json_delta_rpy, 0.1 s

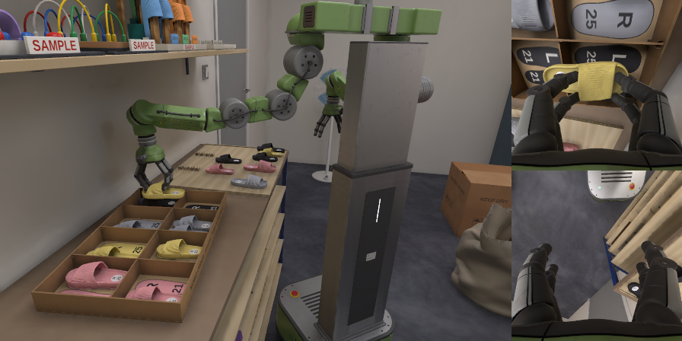R 355 -156 163, 0 0 -100, 0 100 0, 126, tips 18 -74 147, 18 74 147, -18 74 147, -18 -74 147. L 149 728 107, -5 -9 -99, 48 87 -10, 47, tips 19 32 147, 18 -31 147, -18 -32 146, -18 32 146. Base. Camera -970 852 575, 85 -39 -36, -41 -91 1

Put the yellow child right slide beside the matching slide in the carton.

{"left": {"grip": 0.26}, "base": {"forward": -23.2, "left": 17.3, "turn_left": 0.0}}
